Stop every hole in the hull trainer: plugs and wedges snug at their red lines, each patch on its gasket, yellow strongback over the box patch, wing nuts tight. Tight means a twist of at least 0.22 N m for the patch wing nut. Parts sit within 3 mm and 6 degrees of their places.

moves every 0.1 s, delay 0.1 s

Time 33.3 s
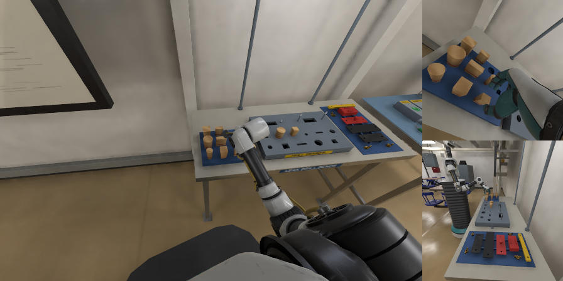C549 R530649374500600500488500599043t515518624i524576625m506576625r490540566l478539560e556630279 E477549

hold
R499499499
hold
hold
R499499500
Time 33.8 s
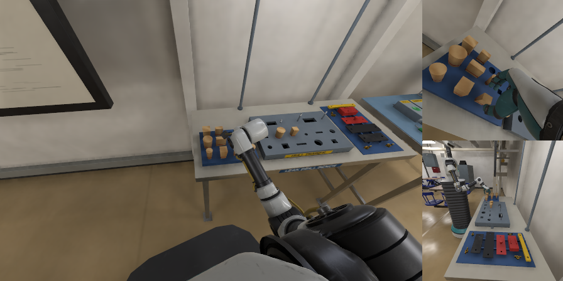C549 R530649374500600500488500599043t515518624i524576625m506576625r490540566l478539560e555630279 E477549

R500500500
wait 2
R499498500
hold
R499499499t500505500i500495500m500496500
R500504497
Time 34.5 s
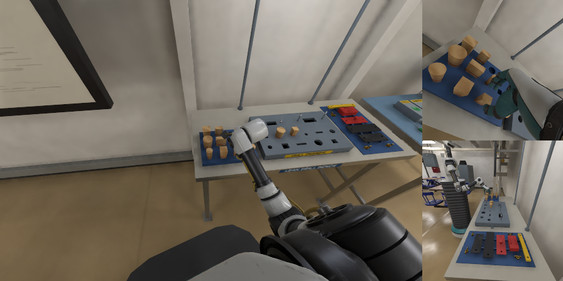C549 R530649374500600500488500599043t515518624i524576625m506576625r490540566l478539560e556630279 E477549

R500509495501501500500t500505500i500495500m500495500
R500513495t500504500i500495500m500495500
R500515497t500504500i500495500m500495500
R500510499t500504500i500495500m500495500
R499503500t500504500i500495500m500495500
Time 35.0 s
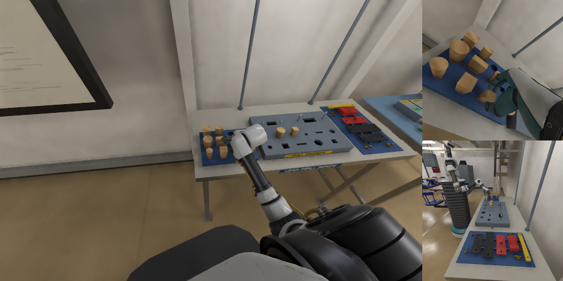C549 R530656373500600500489500599027t515525625i524567625m506567625r490540566l478539560e556631276 E477549

Rt500505500i500495500m500495500
Rt500505500i500495500m500495500
Rt500505500i500495500m500495500
Rt499500500i500499500m500498500
Rt500507498i499497499m500498499
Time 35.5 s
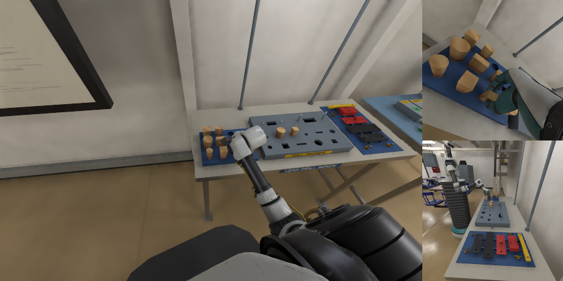C549 R530656373500600501489499599016t515530625i524561626m506561626r490540566l478539560e555631276 E477549

Rt501514496i499494498m500496498r500500497l501501498
Rt502519494i499492497m500493497
Rt502517494m500493496r500500497l501501497
Rt502518494i498490497m499491496r500500497
R499492499r500500497l500500498
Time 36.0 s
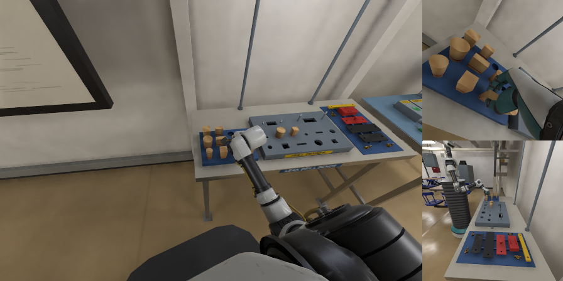C549 R530656373500600501489499599014t515532624i524561625m507561625r490540563l479540557e555631275 E477549

R499479499t501517495r500500497l500500498
R501463500
R503450502m500492497r500501497l500501498
R513449508
R530459518r500501498l500501498
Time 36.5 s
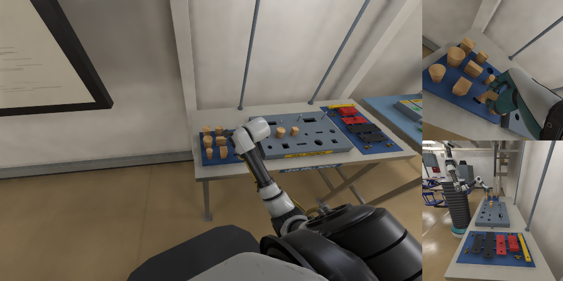C549 R531640374500600501489499599014t515532624i523560626m506561625r490541558l479541553e561627284 E477549

R545475527
R553487531
R554495532t502517494r499501499l500501499
R553499532
R549504530
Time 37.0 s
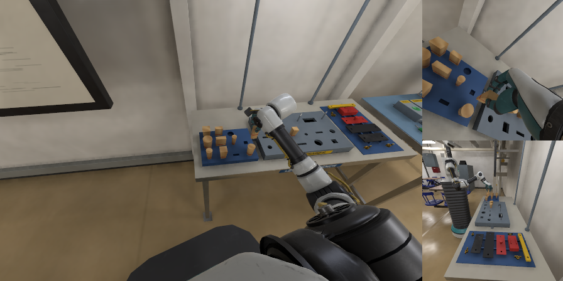C549 R555632388500600500489500599014t515532624i523560626m506561625r490542557l478542552e586608293 E477549

R544513527r500502499
R533522520501500500500
R517525510
R504521502
R499511499
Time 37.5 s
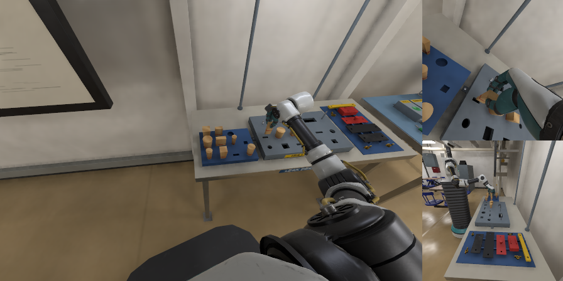C549 R572641399499600500489500599014t515532624i523560626m506561625r490543556l478542551e586605295 E477549

hold
hold
R498501501499501500500
R496504504t503522492i498488495m499489495
R496505503t503524492i498487495
